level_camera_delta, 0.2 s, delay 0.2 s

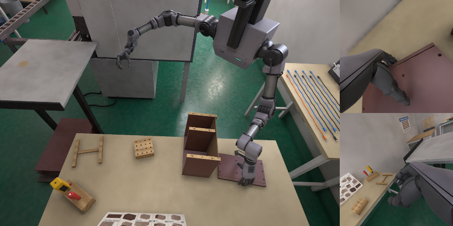R -306 795 1040, 27 50 -83, -95 0 -31, 42, tips 15 18 125, 23 76 126, 5 76 125, -13 76 122, -34 76 109. L 473 1066 350, 1 98 20, 4 -20 98, 96, tips 15 12 123, 26 -105 124, 5 -106 125, -16 -105 122, -40 -102 103. Base. Camera 1855, 3 79 61, 100 -3 0

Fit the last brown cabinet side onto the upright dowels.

R500500501500500500501t500500500i500500500m500500500r500500500l500500500 L500500501500500500500t500500500i500499500m500500500r500503501l500500500 B490492500
